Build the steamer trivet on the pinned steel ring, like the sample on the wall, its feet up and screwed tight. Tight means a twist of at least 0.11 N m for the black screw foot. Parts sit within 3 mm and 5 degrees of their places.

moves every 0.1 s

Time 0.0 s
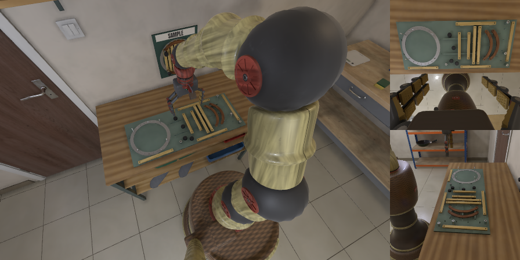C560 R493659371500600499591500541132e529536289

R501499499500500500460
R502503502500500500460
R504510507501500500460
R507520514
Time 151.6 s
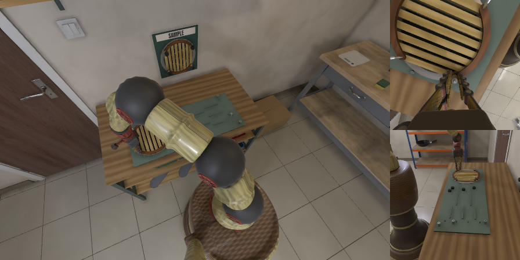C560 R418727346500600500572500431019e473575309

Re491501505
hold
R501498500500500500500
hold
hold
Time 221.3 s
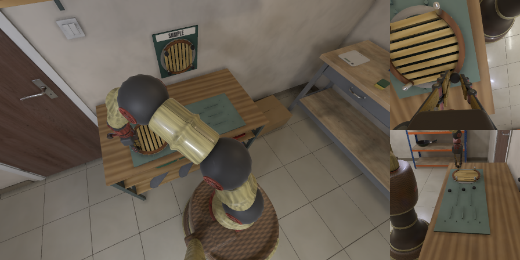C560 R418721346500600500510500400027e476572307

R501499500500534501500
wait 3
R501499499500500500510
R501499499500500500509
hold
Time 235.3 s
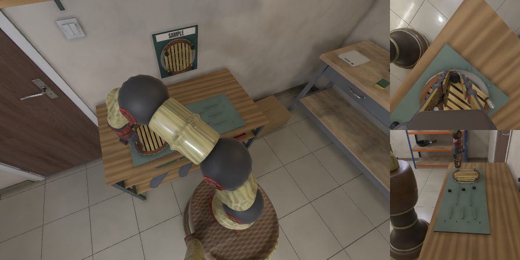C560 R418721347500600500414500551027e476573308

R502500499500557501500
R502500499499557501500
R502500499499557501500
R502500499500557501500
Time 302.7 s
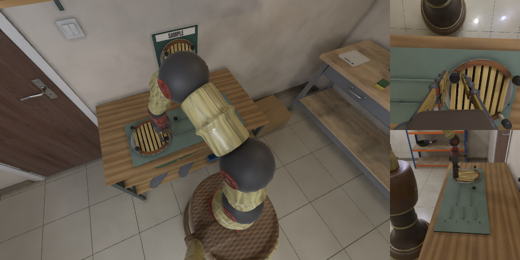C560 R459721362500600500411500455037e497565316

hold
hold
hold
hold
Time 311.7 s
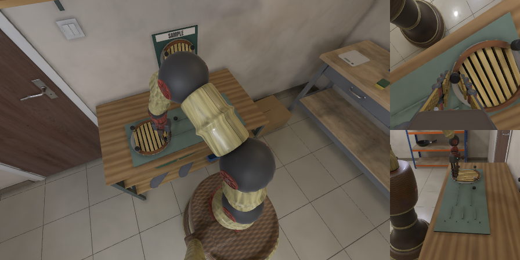C560 R459721362500600500402500520027e497565317

R502500500500557501500
R502500500500557501500
R502500499500557501500
R502500499500558501500
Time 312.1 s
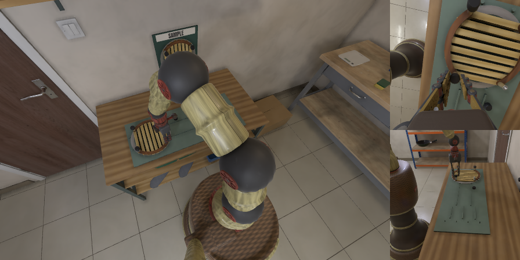C560 R459721362500600500449500586027e497565316

R502500499500558501500
R502500499500557501500
R502500499500557501500
R502500499499557501500
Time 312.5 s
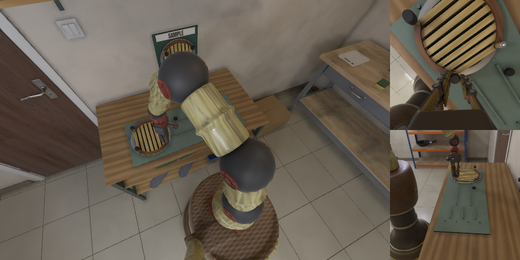C560 R459721362500600500530500595027e497565316

R502500499499558501500
R502500499499558501500
R502500498499557501500
R502500498499557501500
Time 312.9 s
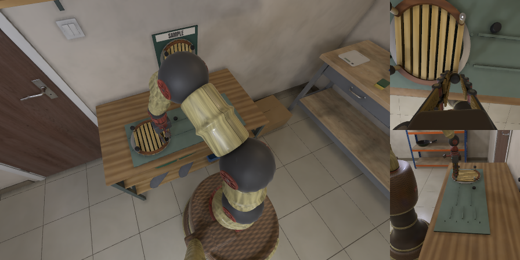C560 R459721362500600501591499542027e497565316

R501500498499557501500
R501500498499557502500
R501500498499557502500
R501500499499558502500
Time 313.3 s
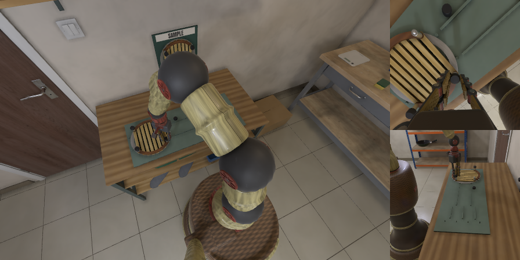C560 R459721362500600500592500461027e497565316

R501500499500558501500
R501500499500557501500
R501499499500557501500
R501499499500557501500
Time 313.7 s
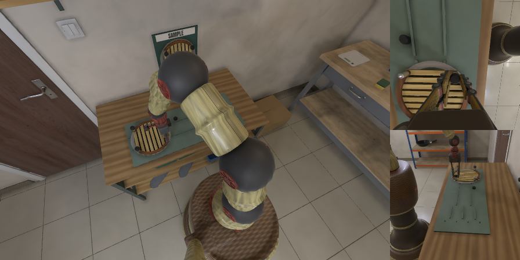C560 R459721362500600500532500405027e497565317

R501499499500557501500
R501499499500557501500
R501499499500544501500
R501499499500522501500
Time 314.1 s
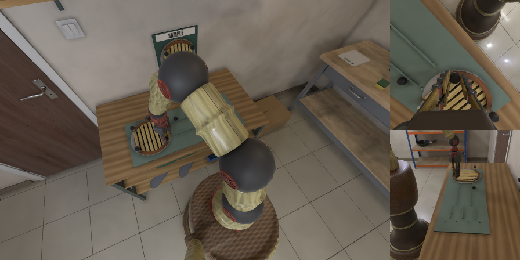C560 R459721362500600500463500407027e497565316

hold
hold
R501499500500500500510
R501499500500500500509
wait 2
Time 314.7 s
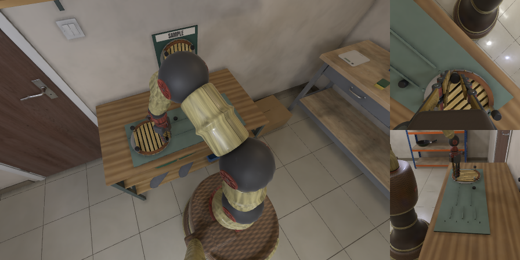C560 R459721362500600500461500408027e497565317

hold
hold
R501498499500496500500
R501498499500477500500
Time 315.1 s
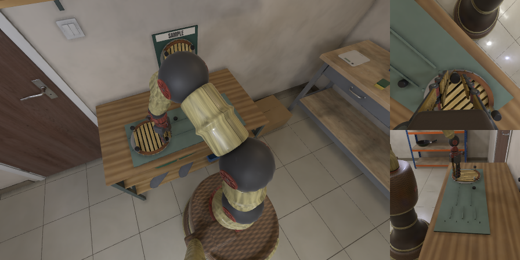C560 R460721362500600500464500407036e497565316

R501498499501456500500
R501499500501445500500
R501499500500443500500
R501498500500443500500
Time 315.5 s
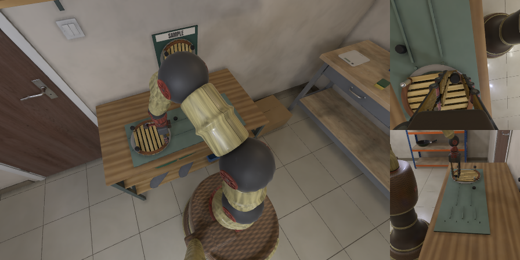C560 R459721362500600500535500406036e497565317

R501498500500443500500
R502498499501443500500
R502498499501444500500
R501498499501444499500
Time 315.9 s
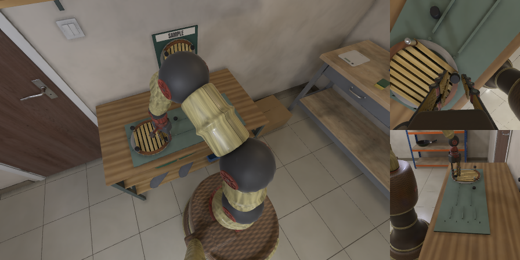C560 R460721362499600500593501463036e498565316

R501499500500443499500
R501499500500443500500
R501498500500443500500
R502498499501443500500
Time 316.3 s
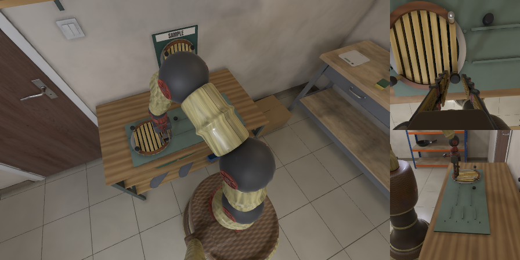C560 R460721362500600500590500544036e497565316

R501498499501443500500
R501499499501444499500
R501498500501444499500
R501498500500443500500
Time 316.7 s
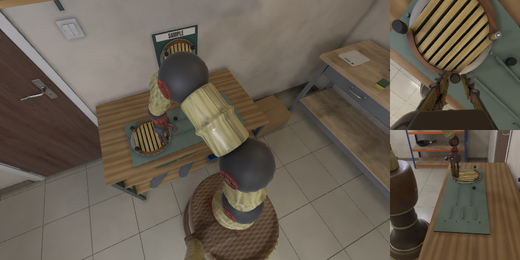C560 R459721362500600500528500596036e497565316

R501498500500443500500
R501499500501443500500
R501499499501443500500
R501498499501444500500
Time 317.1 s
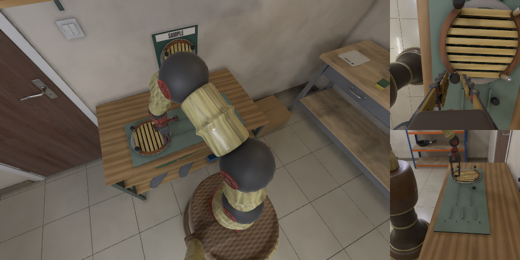C560 R459721362500600500447500585036e497565316

R501498499501444499500
R502498500501443499500
R501498500500443500500
R501498500500443500500
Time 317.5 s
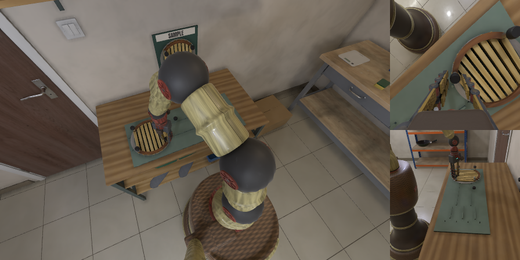C560 R459721362500600500402500517036e497565316

R501498499500446500500
R501498499501459500500
R501498499501474500500
R501498499500488500500
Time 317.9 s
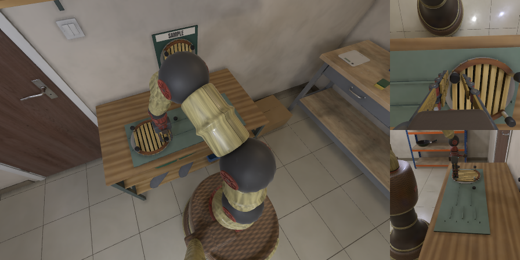C560 R459721362500600500409500458036e497565316

hold
R501499500500500500500
R502499500500500500485
hold
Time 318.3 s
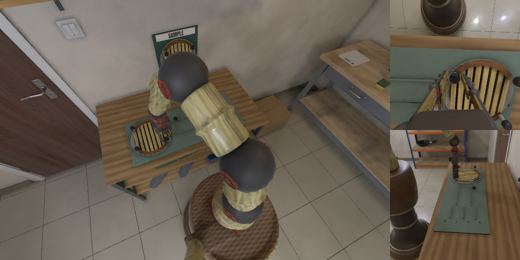C560 R459721362500600500411500454036e497565316

hold
hold
hold
hold
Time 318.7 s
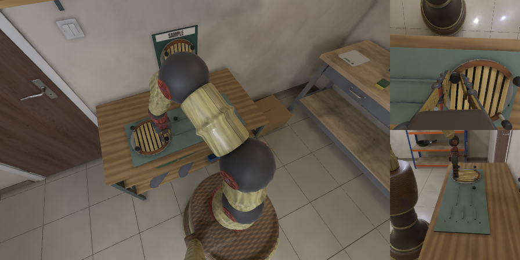C560 R459721362500600500411500455027e497565316

hold
hold
R501498499500501500500
R501499499500508500500
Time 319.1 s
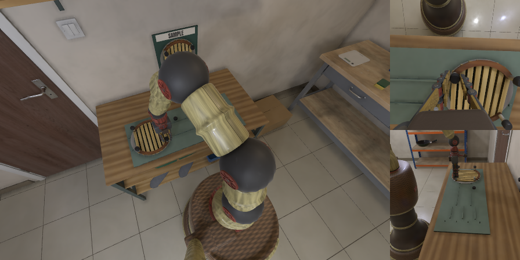C560 R459721362500600500411500455027e497565316

R501500499500517500500
R501500499500534500500
R501500499500548501500
R501500499500555501500
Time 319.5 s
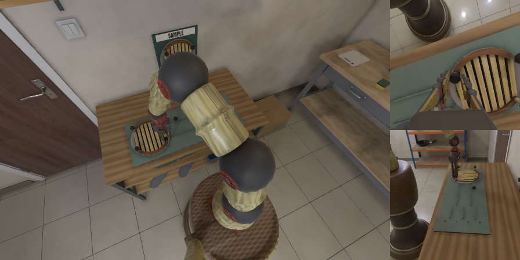C560 R459721362500600500400500499027e497565316

R501500499499557501500
R501500499499558501500
R501500499499558501500
R501500499500557501500
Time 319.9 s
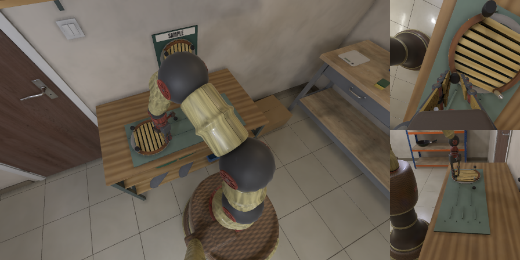C560 R459721362500600500433500574027e497565316

R501500499500557501500
R501500499500557501500
R501499499500557501500
R501499499500557501500
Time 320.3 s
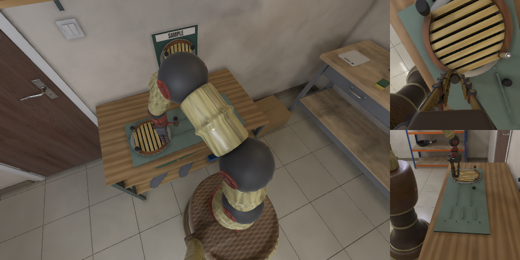C560 R459721362500600500509500600026e497565316

R501499499500557501500
R501499499500557501500
R501499499500557501500
R501499499500557502500
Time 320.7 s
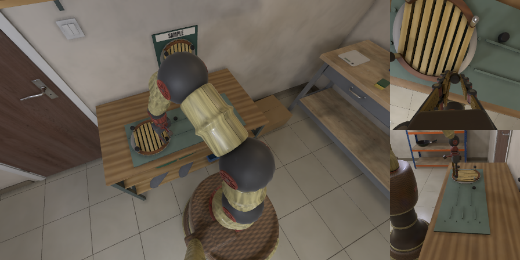C560 R459721362501600500580499559027e497565316

R501499499500557502500
R501499499499557502500
R501499499499557502500
R501499499499557502500
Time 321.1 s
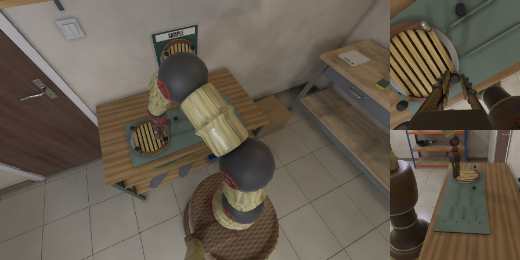C560 R459721362501600500598499480027e497565316

R501499499500556501500
R501499499500556501500
R501499499500557501500
R501499499500557502500
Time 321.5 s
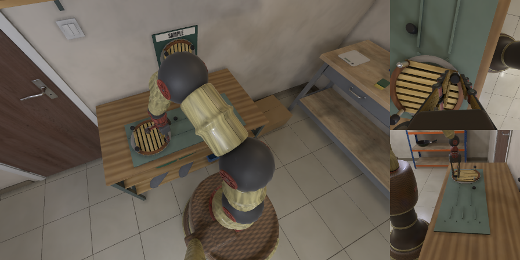C560 R459721362501600500551499414027e497565316

R501499499500557502500
R501499500500557501500
R501499500500553500500
R501499500500533500500
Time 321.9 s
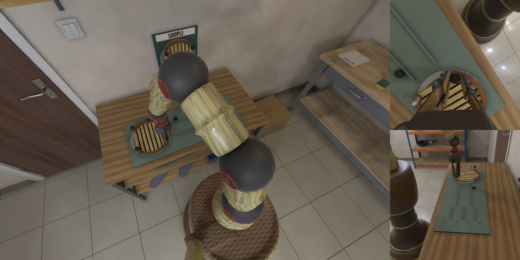C560 R459722362500600500472500404026e497565317

R501499500500512500500
R501499500500502500500
hold
R501499500500500500510
R501499500500500500509
hold
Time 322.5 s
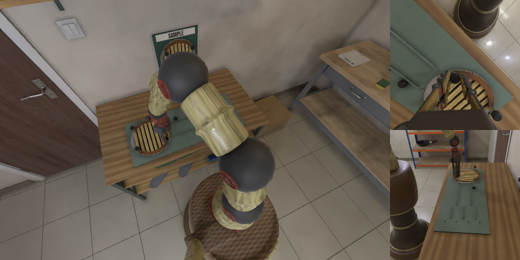C560 R459722362500600500462500408026e497565317

hold
hold
hold
R501498499
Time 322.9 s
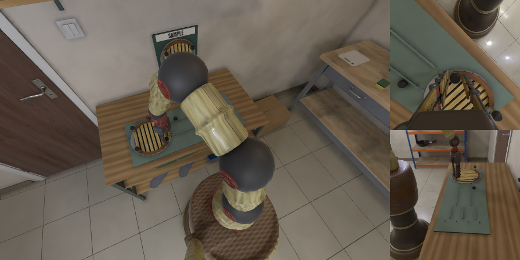C560 R459722362500600500462500408036e497565317

hold
R501498499500496500500
R501498499500477500500
R501498500500456500500
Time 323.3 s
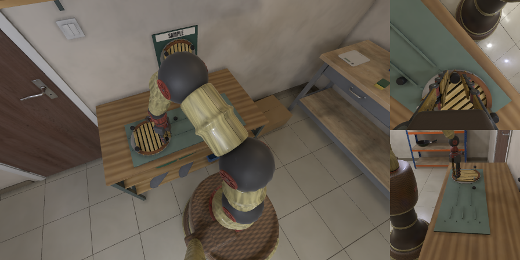C560 R459722362500600500475500403036e497565316

R501498500501445500500
R502499500501443500500
R502499499500443500500
R501498499500444500500
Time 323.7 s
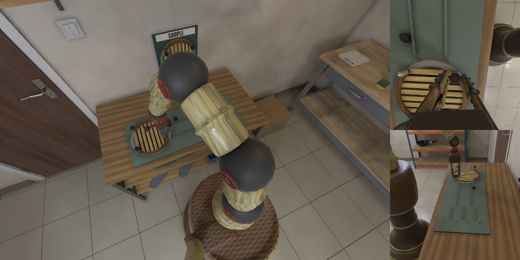C560 R459722362500600500553500416036e497565317

R501498500500444500500
R501498500501443500500
R501498500501443500500
R501498499501443499500
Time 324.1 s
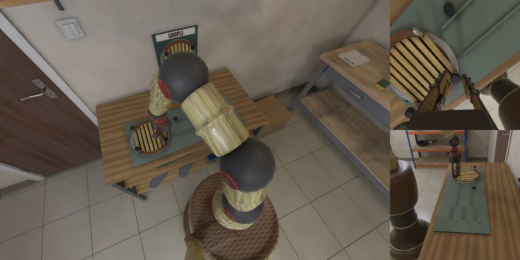C560 R459722362499600500599501483036e497565316

R502499499500443499500
R501499500500443500500
R501498500500444500500
R501498500501444500500
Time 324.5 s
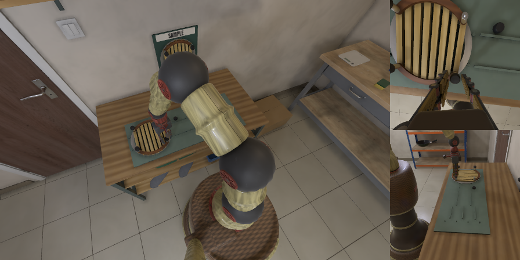C560 R459722362500600500579500561036e497565317

R501498499501443500500
R502498499501443500500
R501498500501443499500
R501499500501443499500
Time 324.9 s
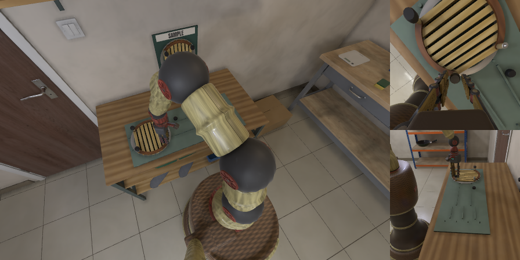C560 R459722362500600500507500600036e497565316

R501499499500443500500
R501498499500444500500
R501498500501444500500
R501498500501443500500
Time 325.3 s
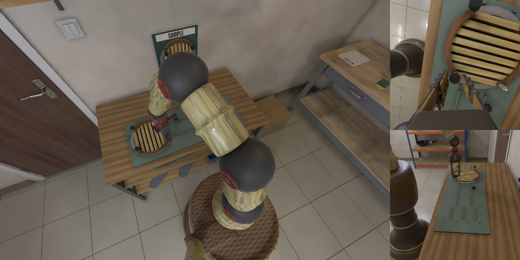C560 R459722362500600500431500572036e497565316

R502499499501443500500
R501498499501443500500
R501498499500443499500
R501498500500446499500
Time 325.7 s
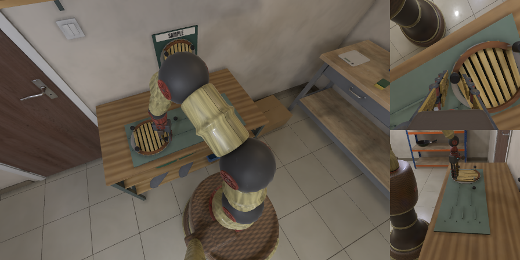C560 R459722362500600500400500496036e497565316

R501499500500459500500
R501498499500474500500
R502498499500488500500
hold
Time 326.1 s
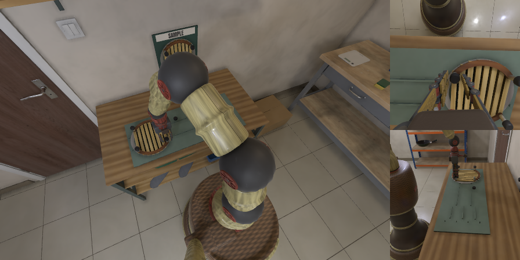C560 R459722362500600500411500455036e497565316

hold
R501498499500500500485
hold
hold
hold
